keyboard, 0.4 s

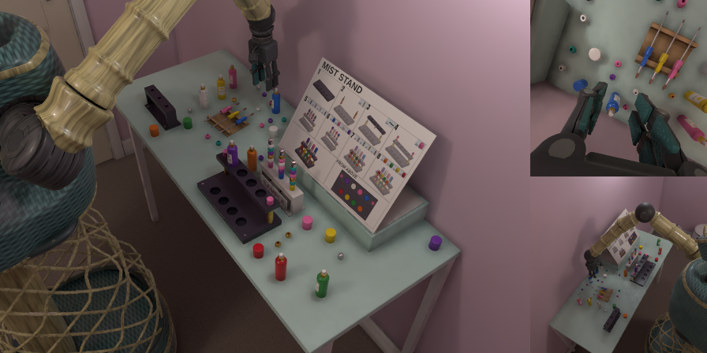R 0 964 1401, 6 100 -1, -74 5 67, 45. Base. Camera 1901, 0 71 70, 100 0 0

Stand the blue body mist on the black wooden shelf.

> d1 f23 w3 e1
